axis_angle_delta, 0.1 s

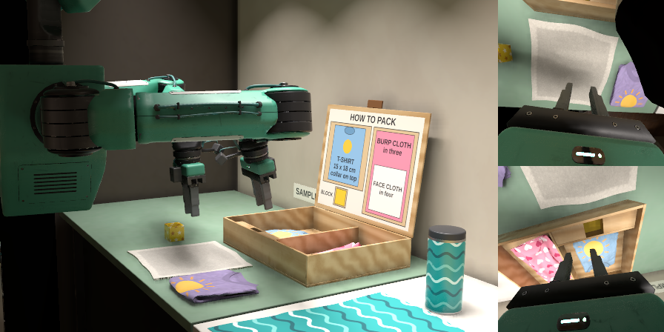R 589 51 141, 21 5 -98, -5 100 4, 36. L 393 55 137, 6 -4 -100, 3 -100 4, 34. Base. Camera -74 -1432 493, 38 91 -15, 92 -39 0

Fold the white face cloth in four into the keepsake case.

right position: -3.1 1.4 -0.5; rotation: -0.91 0.40 -0.09 1.0
left position: -3.3 1.3 -0.4; rotation: 0.59 0.80 0.05 1.5
base: 0.0 0.0 0.0
